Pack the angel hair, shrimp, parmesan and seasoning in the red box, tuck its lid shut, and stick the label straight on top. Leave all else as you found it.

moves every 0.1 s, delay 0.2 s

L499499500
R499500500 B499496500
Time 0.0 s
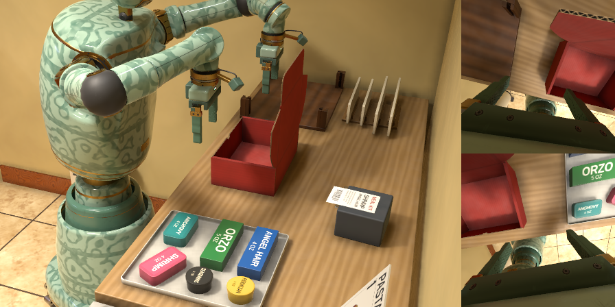C529 R489662567500600500472500404110e440614514 L534665649499600500472500404110e518620719

B497485500
R498499499 B494474500
L498499497 B493470499
B494474499
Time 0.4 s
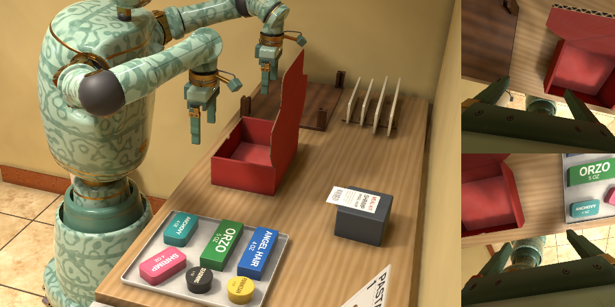C529 R487662564500600500472500404110e438614511 L532665646499600500472500404110e517620716

B497484500
hold
hold
hold
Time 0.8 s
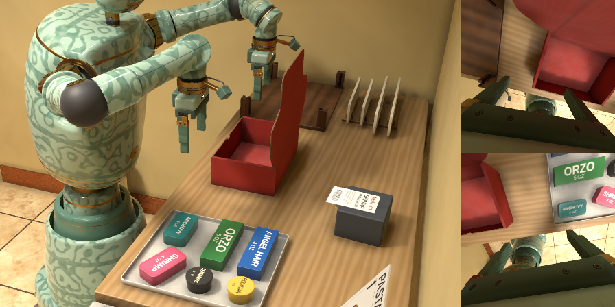C529 R482662555500600501472501404110e433614502 L527665637500600501472501404110e512620707

hold
hold
hold
hold
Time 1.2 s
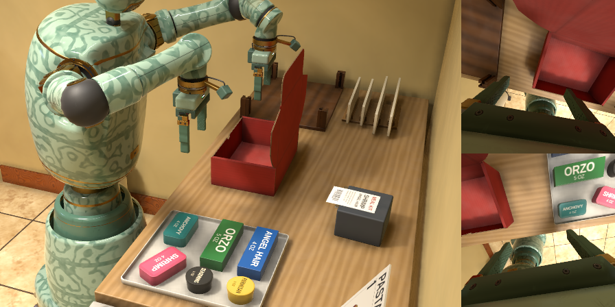C529 R482662555500600501472501404110e433614502 L527665637499600501472500404110e512620707

R499500501
R498500503502500500500
R497501507505501501500
R495501511508502502500
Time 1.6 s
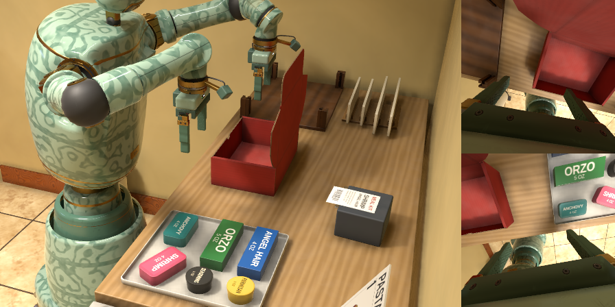C529 R482662556500600501472501404110e433614502 L527665637499600501472500404110e512620707

R494501516511503503500e496504497
R492500521514504504500e495505496
R491498525517505504500e495509496
R489496529520506506500e494511494
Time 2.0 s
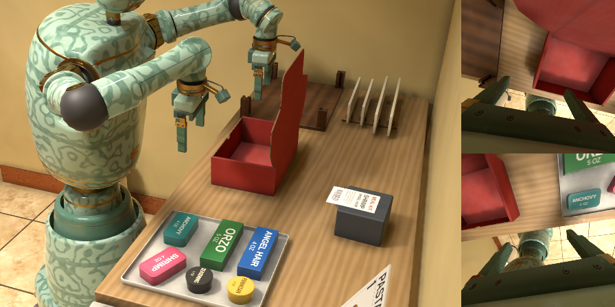C529 R480663561497599514468512406110e432616501 L527665637499600501472500404110e512620707

R489492532523508507500e493513494
R489486534526511509500e492515494
R489480536528513511500e490516493
R491473536530515513500e490516494
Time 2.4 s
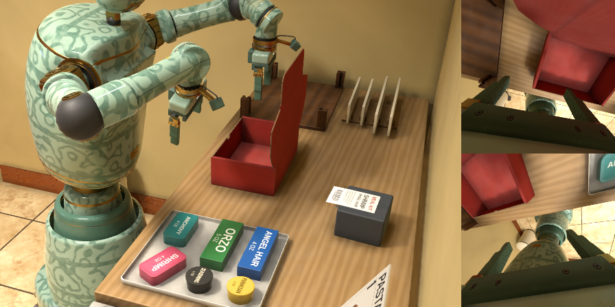C529 R476661574491590543457536417110e430620499 L527665637499600500472500404110e512620707

R495465533533517516500e486515493
R500458528534520518500
R505452522535522521500
R511449514536523525500
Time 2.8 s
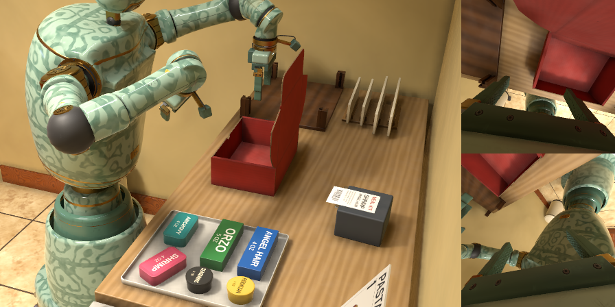C529 R473648588490560579431554451110e426626497 L527665637499600500472500404110e512620707

R518448504536523528500
R526449493536524531500
R532453483535525534500
R536461473535524536500
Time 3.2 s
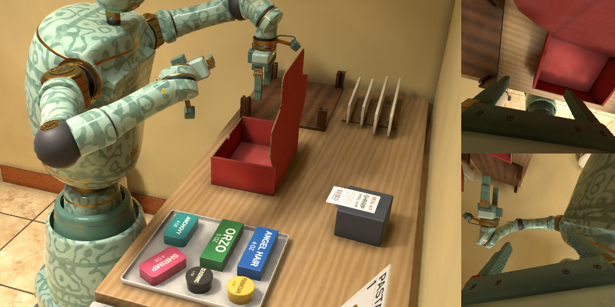C529 R479627592507513599406534503110e420633494 L527665637499600500472500404110e512620707

R538472464535524537500
R539484457534523539500
R538495453533521540500
R535507451532520539500
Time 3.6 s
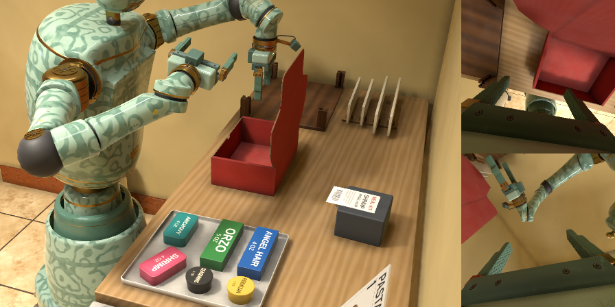C529 R495613579544479587412472538110e412637493 L527665637499600500472500404110e512620707

R530519452530519539500
R523528455528518538500
R516533459527517537500
R509538463525515536500
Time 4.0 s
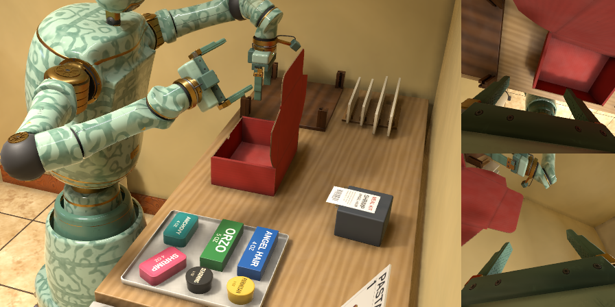C529 R509618559578481560456416530110e403639493 L527665637499600500472500404110e512620707

R502540469522513534500
R497540475520512531500
R493538481518511528500
R490534486515509525500
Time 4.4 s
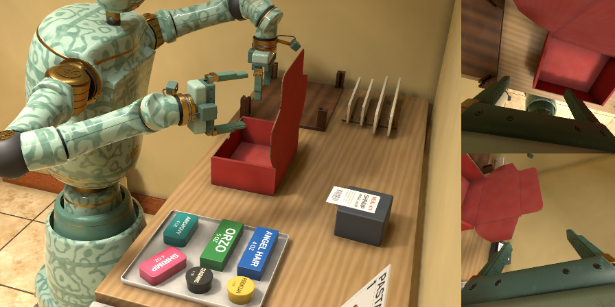C529 R511634545591507540508400501110e396638493 L527665637499600500472500404110e512620707

R488530490513507522500
R488525493511506519500
R489520496508505515500
R491515498506503511500
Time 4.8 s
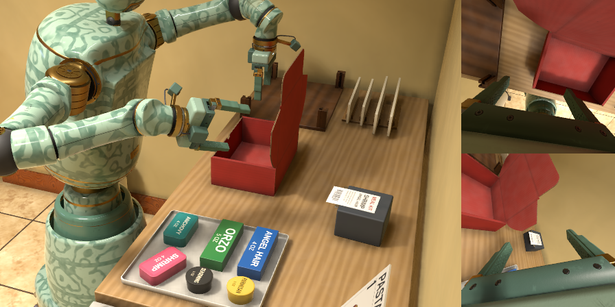C529 R507649539589531533540412476110e391637494 L527665637499600500472500404110e512620707

R493510499504502508500
R496505499502501505500
hold
hold
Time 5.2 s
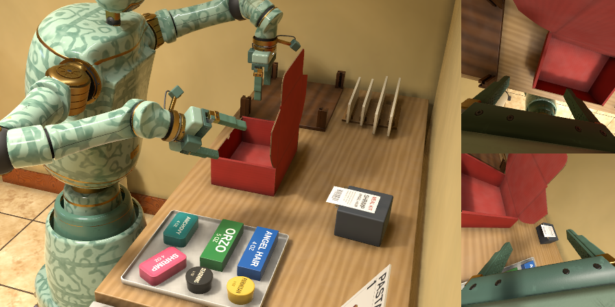C529 R504655538585542532551421466110e389637494 L527665637499600501472500404110e512620707

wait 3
R499499501
hold
R499499500
hold
hold
R503506493499501505496 L499499508498506499500
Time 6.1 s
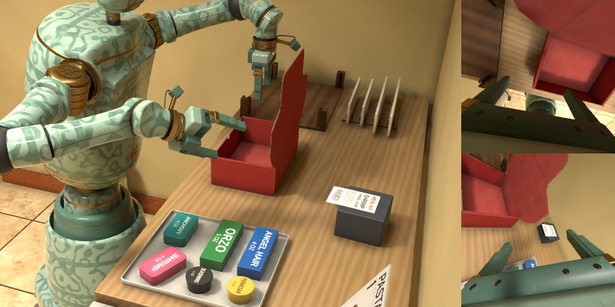C529 R503655538585542532552421467110e389637494 L527665637499600501472500404110e512620707

R505513485497502511492 L500499516497511497497
R507517481496503515500 L501500521495515496500
R508519479495503517495 L502500522495517496500
R509520477495503518500 L503500521495518496500
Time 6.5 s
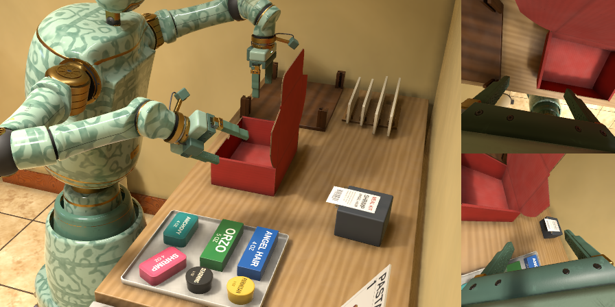C529 R505658534580552529559426467102e392637494 L527665641502600497462498408110e511622711

R508520476495503518495 L504501519495518496489
R508520476495503517500 L506501516495518496500
R507519476495503517496 L507500515495517496491
R507519476495503518500 L509500513495517496500
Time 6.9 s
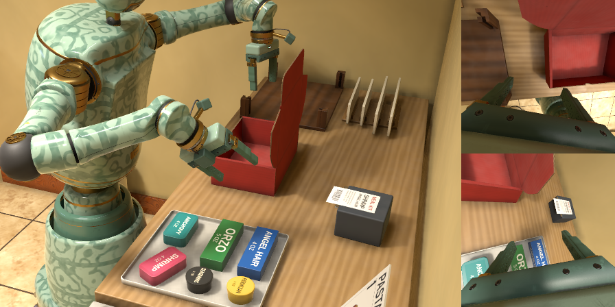C529 R508667524565572523575442469092e402639493 L529666649506599488438494422096e507628723

R507519477495503518495 L510501512495518496489
R508519477494504518500 L511501510495518496500
R507519476494504517495 L512501508495518496488
R507518476495503517500 L513501508495518496500
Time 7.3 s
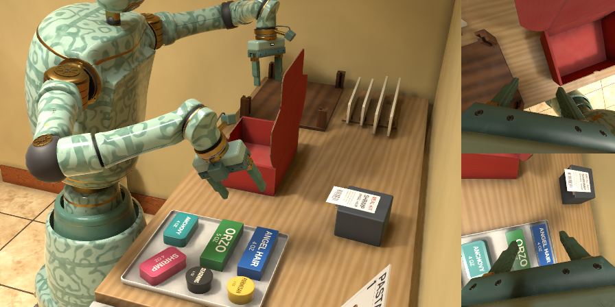C529 R512675515545588515587461470083e415640494 L533666655507597478420493441076e504634730

R507518476495503518495 L513501507494518496488
R507517477494503518500 L514501507494517496500
R506517477494503517497 L514501507495517496489
R505515479495503514500 L513501507495518495500
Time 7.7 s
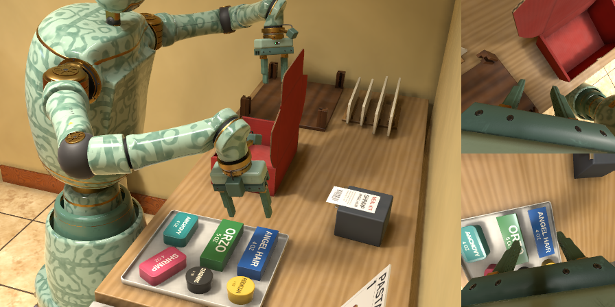C529 R515683505521597508593482468073e429640497 L539667658505595469407494465052e502640733

R504512483496503511500 L512501506495518495491
R503506490497502507500 L511501506495516496500
R501502496498501503500 L509500505496513497500
R500500499499500501500 L505500503498507498500
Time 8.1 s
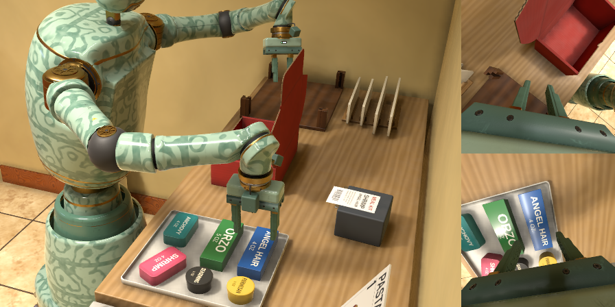C529 R517689497502600502594499465070e443640503 L544667661502592461400498490032e501644734

R499500499 L501500501499502499500
hold
hold
hold
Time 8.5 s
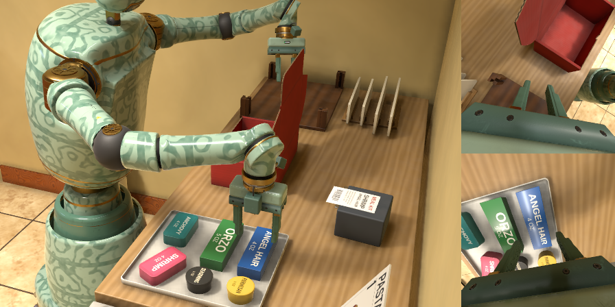C529 R517689496500600501594501465070e445640504 L546668662500591457400500500032e501645734

hold
L499498500
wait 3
R503508508499499500500
R505518515499498500500
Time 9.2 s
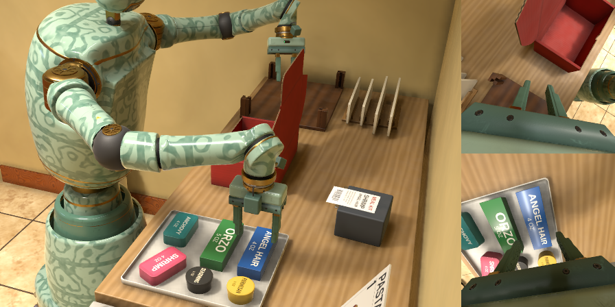C529 R517689496500600501594500465070e445640504 L546667662500591458400500500032e501645734

R505525514e504508503
R504526509500499500500 Le501503498
R502524504
R500522502
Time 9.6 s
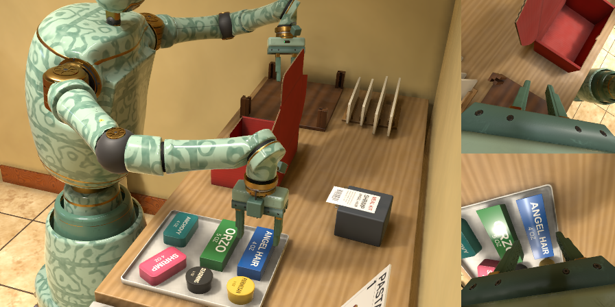C529 R519696501500600500594500467070e446642505 L546667662500591458400500499032e501645734

R499513501
R499504500
hold
hold
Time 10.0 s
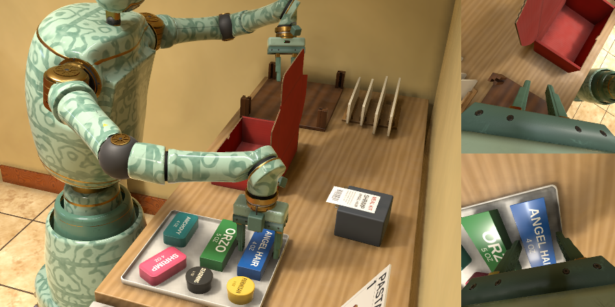C529 R519705502499600500594501467070e447646506 L546667662500591458400500500032e501646733

R500499500500500499460
R500499500500500499460
R499499500500500500460
R499499500500500500490
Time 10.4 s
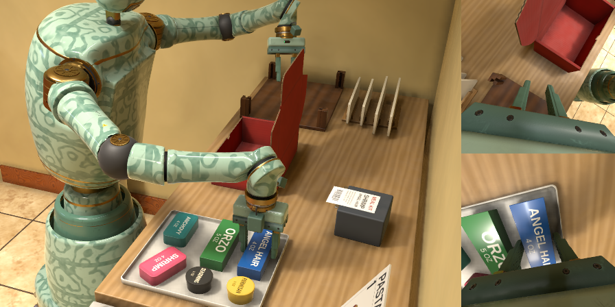C529 R519705502500600500594500467051e447646506 L546667662500591458400500500032e501646733

R499497500500500500490
R499485500500500500490
R500472500
R499467500
R499469501
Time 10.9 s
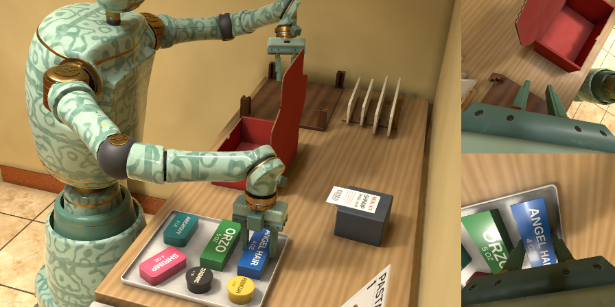C529 R519703502500600500594500467050e446645506 L546667661500591458400500500032e501646733

R499481500
R500492500
hold
hold
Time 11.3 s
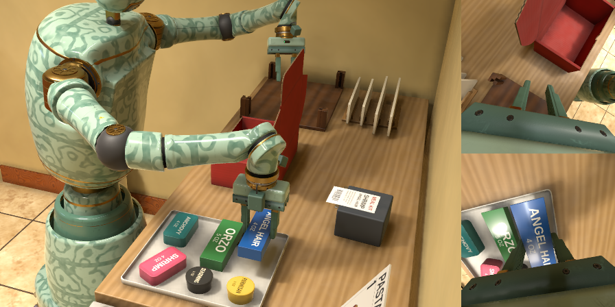C529 R519691502500600500594500467050e446640505 L546667662500591458400500500032e501646733

R494496515
R489493531
R486490543
R484489549
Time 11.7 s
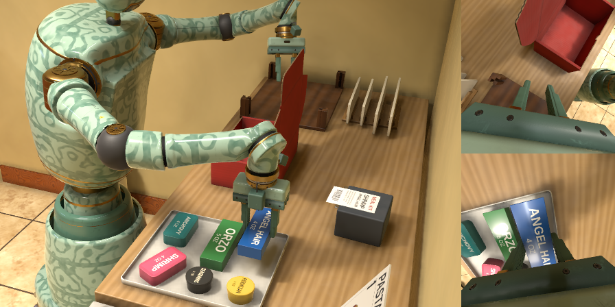C529 R519691504500600500594500467050e446640505 L546667661500591458400500500032e501646733

R483489552
R483489553
R485489553
R486490553
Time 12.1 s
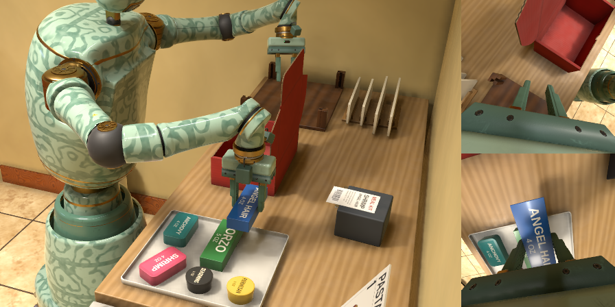C529 R513687523501600499594499467050e443637503 L546667662500591458400500500032e501646733

R491491554501500501500
R495493556
R501495556
R506497554
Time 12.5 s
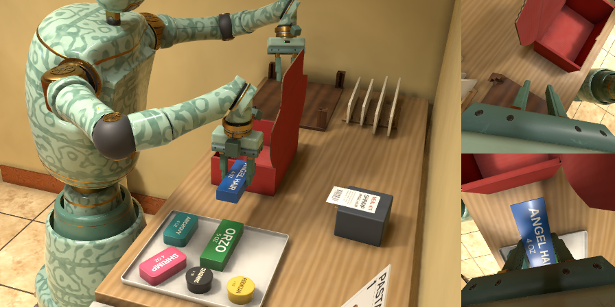C529 R507683545500600499594499467050e447633505 L546667662500591458400500500032e501646733

R510498554
R511499554500501500500
R512499553
R512499553
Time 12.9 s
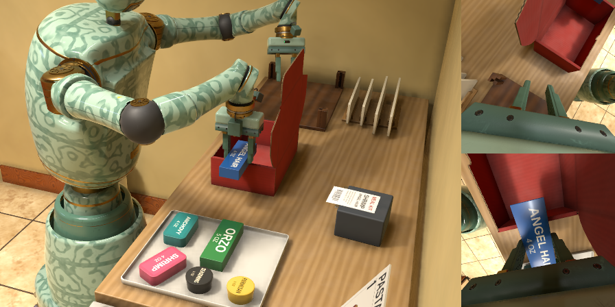C529 R510682568500600499594500467050e460630516 L546667662500591458400500500032e501646733

R512499554501500499500
R511502552
R509514543
R507529532
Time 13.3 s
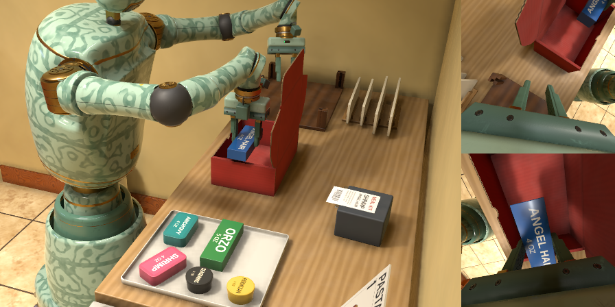C529 R515682591499600499594500466050e472627533 L546667662500591458400500500032e501646733

R504541517
R501545506
R500539500
R500529499
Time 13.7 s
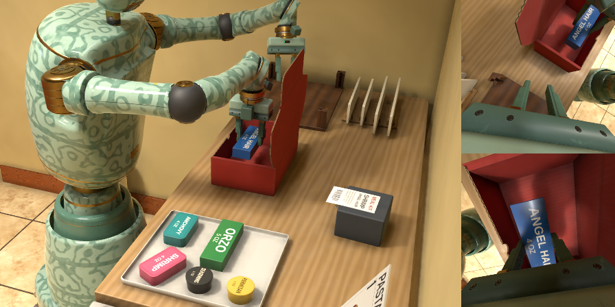C529 R518693605500600499594500466050e478634545 L546667662500591458400500500032e501646733

R499515499
R499504499500500500514
hold
hold
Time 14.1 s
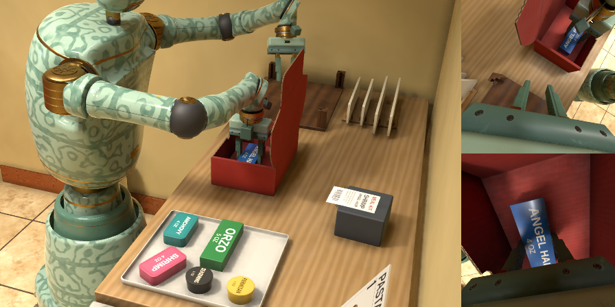C529 R518705605500600499594500466050e478642545 L546667662500591458400500500032e501646733

R500500500
hold
L499499500
hold
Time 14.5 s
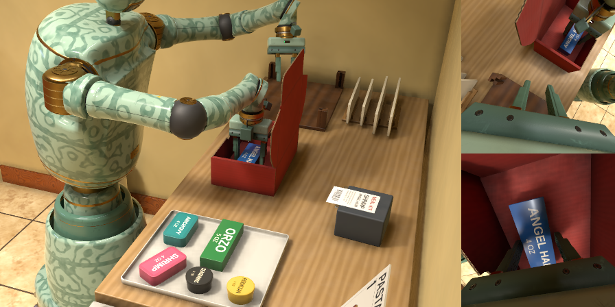C529 R518706605500600499594500466064e478643545 L546667662500591458400500500032e501646733

hold
R499483500
R499466499
R497454497
R494452492500501500500
R486464477500504500500
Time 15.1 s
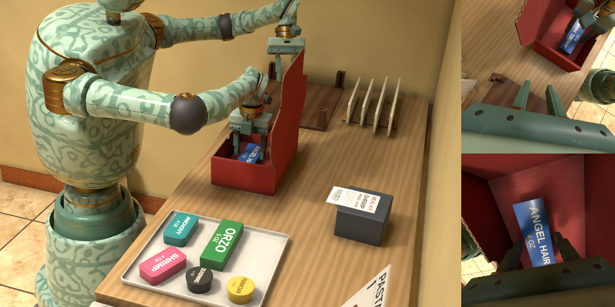C529 R518699605500600500594500466064e478638545 L546667662500591458400500500032e501646733

R477481462500506500503
R472493453500507501500
R470498452500507501500
R470500452500507501500
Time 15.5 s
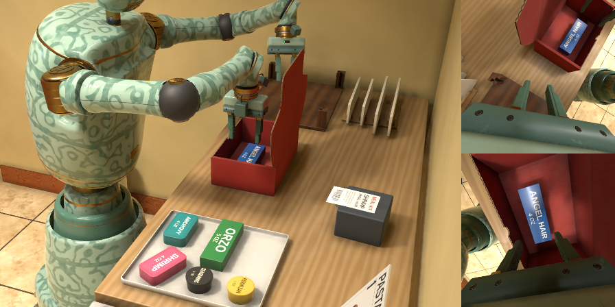C529 R513684596501600500592499462067e473628535 L546667662500590457400500500032e501646733

R470501451500507501500
R471501450500507501500
R472502450499507501503
R474502450499506501500
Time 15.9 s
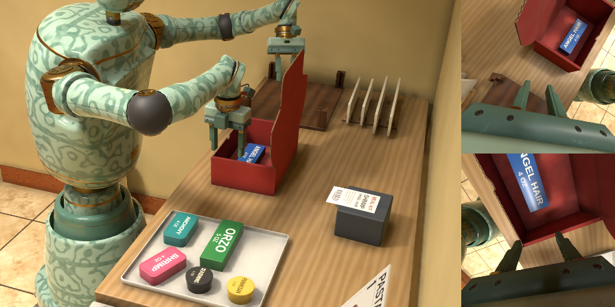C529 R501683576501600500588499453067e459627516 L546667662500590457400500500032e501646733

R475503449499505501500
R477504448500505501500
R478504447500505501500
R480504447499505500500
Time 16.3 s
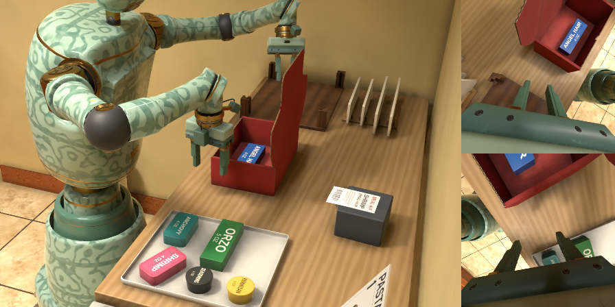C529 R490684554501600500583499445070e440628502 L546667662500590457400500500032e501646733

R480505447499504500500
R480505447499504501500
R480505446500504501503
R481504447500504500500
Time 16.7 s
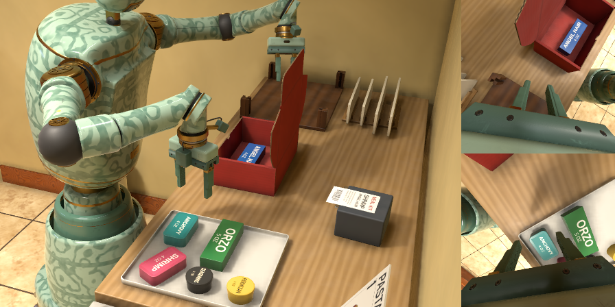C529 R482686532501600500580500440070e419632494 L546667662500590457400500500032e501646733

R480505447499504500500
R480504447499504500500
R481504449499504500504
R484504456499504500500
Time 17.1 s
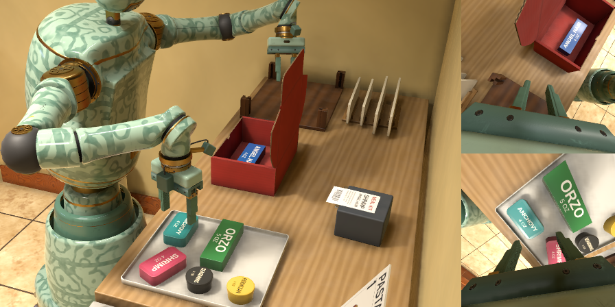C529 R473688510500600501576500435070e402635493 L546667662500591457400500500032e501646733

R488503466499503500500
R493501479
R497500491
hold
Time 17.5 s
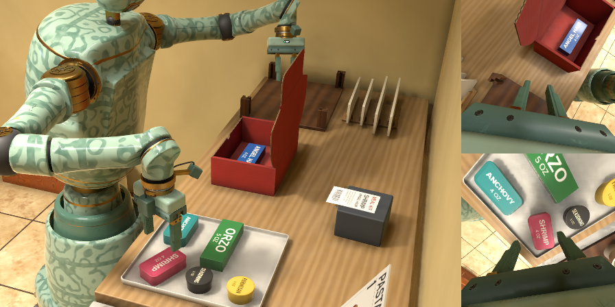C529 R467690491500600500573500431074e394637493 L546667662500591457400500500032e501646733

hold
R499499500
hold
R500501500500501500500
R502510501
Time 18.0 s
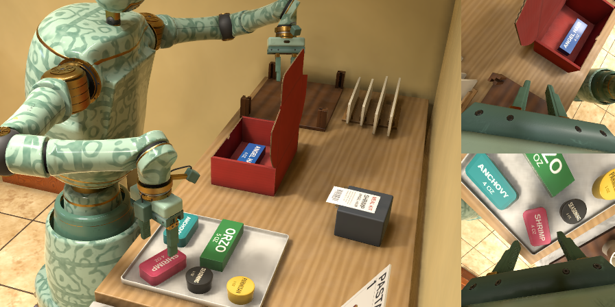C529 R466690489500600500573500431074e393637494 L546667662500591458400500500032e501646733

R503520502500501500500
R503526502
R502526502
R501524501
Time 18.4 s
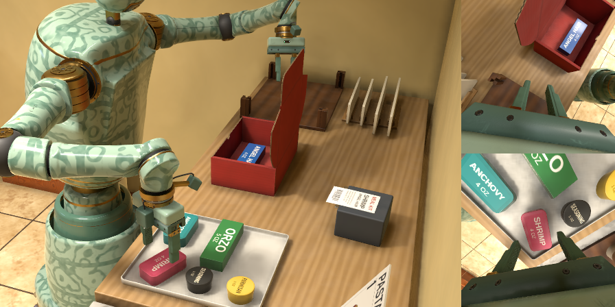C529 R467696489500600500572500430074e394637493 L546667662500591458400500500032e501646733

R500520501
R499512500
hold
hold
